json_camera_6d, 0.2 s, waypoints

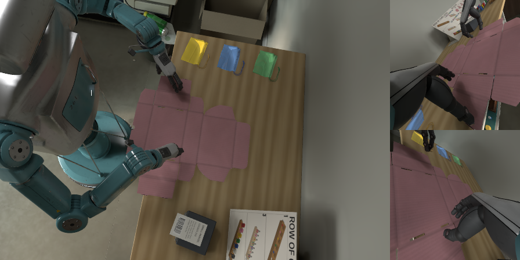R -104 100 1071, -8 31 95, 88 -43 22, 41, tips 15 19 124, 21 74 125, 4 76 125. L -110 -203 1159, 1 40 92, -69 -66 30, 96, tips 15 12 123, 21 -106 124, 4 -106 126. Base. Camera 1919, 8 -30 -95
{"right": {"position": [-0.104, 0.100, 1.071], "rotation": [-0.472, -0.849, 0.237, 0.877, -0.427, 0.218], "gripper": 0.041, "thumb": [0.015, 0.019, 0.124], "index": [0.021, 0.074, 0.125], "middle": [0.004, 0.076, 0.125]}, "left": {"position": [-0.110, -0.203, 1.159], "rotation": [-0.725, 0.633, -0.270, -0.688, -0.662, 0.296], "gripper": 0.096, "thumb": [0.015, 0.012, 0.123], "index": [0.021, -0.106, 0.124], "middle": [0.004, -0.106, 0.126]}, "base": [0.000, 0.000, 0.000]}

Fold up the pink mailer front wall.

{"right": {"position": [-0.100, 0.078, 1.086], "rotation": [-0.596, -0.778, 0.199, 0.799, -0.550, 0.243], "gripper": 0.022, "thumb": [0.016, 0.036, 0.120], "index": [0.021, 0.063, 0.123], "middle": [0.004, 0.070, 0.124]}, "left": {"position": [-0.142, -0.210, 1.157], "rotation": [-0.818, 0.518, -0.249, -0.574, -0.717, 0.394], "gripper": 0.096, "thumb": [0.015, 0.012, 0.123], "index": [0.021, -0.106, 0.124], "middle": [0.004, -0.106, 0.126]}, "base": [0.000, 0.000, 0.000]}
